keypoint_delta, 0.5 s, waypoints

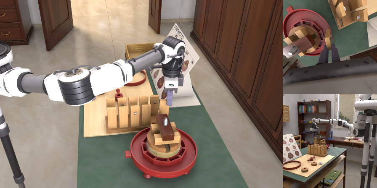R 118 658 928, 1 100 0, 7 0 100, 11. Base. Camera 858, 1 56 83, 100 -2 0

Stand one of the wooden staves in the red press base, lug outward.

R510493469497499509499500487
